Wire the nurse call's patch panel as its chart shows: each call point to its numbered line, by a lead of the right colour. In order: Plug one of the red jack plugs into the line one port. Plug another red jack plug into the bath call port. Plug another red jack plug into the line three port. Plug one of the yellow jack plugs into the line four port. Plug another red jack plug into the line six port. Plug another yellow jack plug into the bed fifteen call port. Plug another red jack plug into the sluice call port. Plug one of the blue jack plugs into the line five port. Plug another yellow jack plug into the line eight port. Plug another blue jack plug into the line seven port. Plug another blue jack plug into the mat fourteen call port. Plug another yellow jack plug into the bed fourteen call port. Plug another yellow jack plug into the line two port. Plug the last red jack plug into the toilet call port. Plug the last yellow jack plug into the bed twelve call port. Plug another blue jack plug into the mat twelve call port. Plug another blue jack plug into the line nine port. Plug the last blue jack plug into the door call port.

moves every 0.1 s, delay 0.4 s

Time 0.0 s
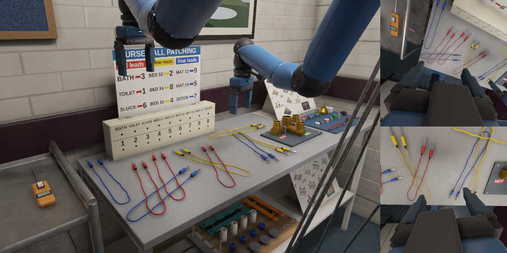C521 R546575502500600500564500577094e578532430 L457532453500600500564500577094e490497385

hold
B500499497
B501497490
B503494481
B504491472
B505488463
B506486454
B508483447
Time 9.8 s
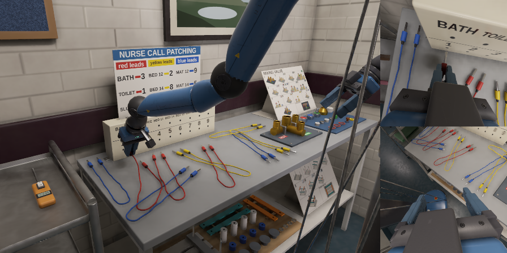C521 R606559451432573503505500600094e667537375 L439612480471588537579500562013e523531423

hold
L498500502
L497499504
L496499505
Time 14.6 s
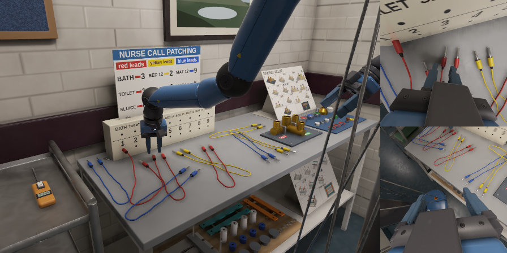C521 R606559451432573503505500600094e667537375 L461612486494597523597500524030e527531428

L499513504
L499516505500499499500
L499515504
L499512503
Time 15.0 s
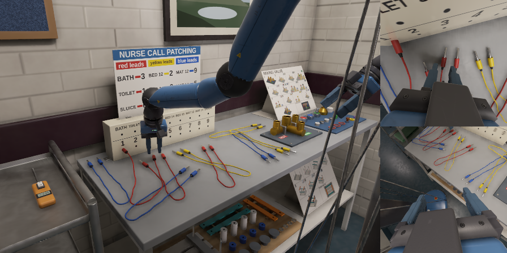C521 R606559451432573503505500600094e667537375 L461613487494597523597500524030e526531428

L500509501
L500505500500500500470
hold
hold
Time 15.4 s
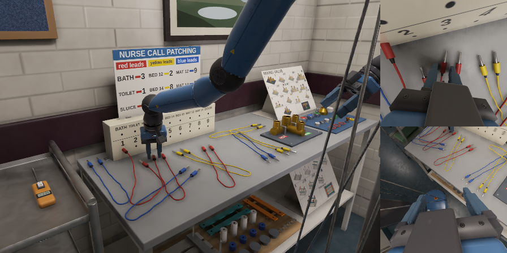C521 R606559451432573503505500600094e667537375 L461620488495597523597499525030e522529431

hold
hold
hold
L500499500
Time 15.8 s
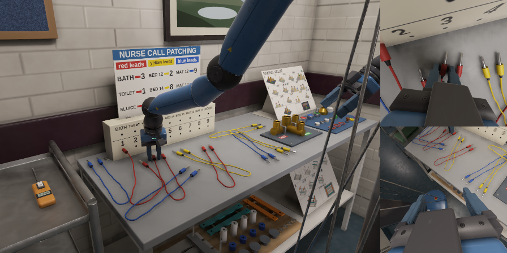C521 R606559451432573503505500600094e667537375 L461622489495597523597499525018e520527433

L500493500
L499485500500499500500
L494474498500495500500
L488466494500491500500
L476463490500483500500
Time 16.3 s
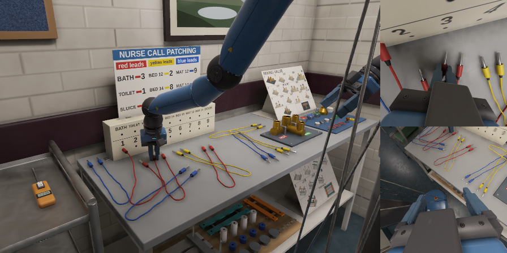C521 R606559451432573503505500600094e667537375 L461622489495597523597499525013e521527433

L465465486499477500500
L461473485499479500500
L465482486500484500500
L475489490500491500500
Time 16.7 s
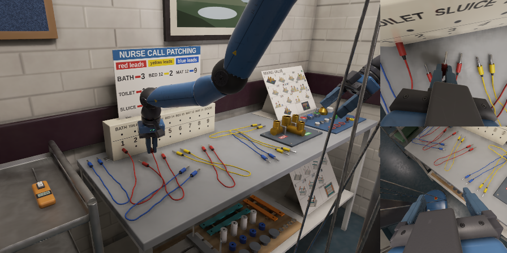C521 R606559451432573503505500600094e667537375 L458611488493597523595500532013e524530429

L486493494500496500500
L494496498
hold
hold
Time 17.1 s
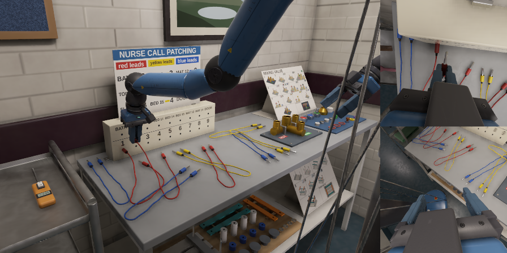C521 R606559451432573503505500600094e667537375 L443599481486597519581500559013e518527429

hold
L499501501
L497501503501500501500
L496500505
